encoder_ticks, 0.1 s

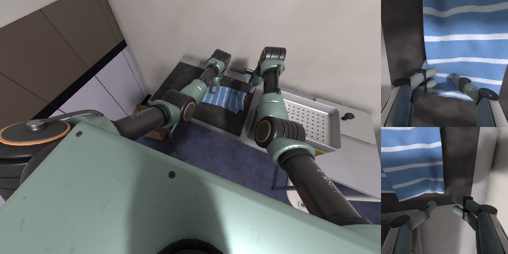R joints 56 -15 44 -12 -84 10, 724 -94 887, 29 0 -96, 96 1 29, 30, tips 0 -24 145, 12 23 146, -12 23 146. L joints 53 -14 40 -11 -80 12, 702 96 828, 22 1 -97, -97 -1 -22, 29, tips 0 24 145, 12 -23 146, -12 -22 147. Torso joints 685. Base. Camera 114 24 1426, 42 17 -89, 37 -93 0
2683,1881,2550,1916,1093,2163,30,0,-24,145,12,23,146,-12,23,146,2648,1886,2500,1918,1133,2179,29,0,24,145,12,-23,146,-12,-22,147,685,0,0,2048

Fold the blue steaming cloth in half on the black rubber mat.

2683,1881,2549,1916,1094,2163,30,0,-24,145,12,23,146,-12,23,146,2653,1886,2491,1919,1137,2180,29,0,24,145,12,-23,146,-12,-23,147,685,0,0,2048
